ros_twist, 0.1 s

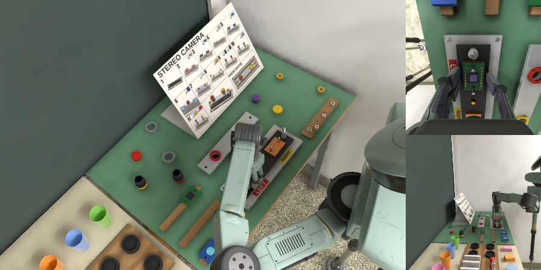R 529 -74 869, 0 0 -100, 96 -29 0, 54. Base. Camera 323 447 2007, 30 -45 -84, -91 -40 -11

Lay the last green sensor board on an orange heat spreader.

twist: {linear: {x: -0.003, y: -0.009, z: 0.059}, angular: {x: 0.00, y: 0.00, z: 0.00}}
gripper: {position: 0.054}
cmd_vel: {linear: {x: 0.000, y: 0.000}, angular: {z: 0.00}}
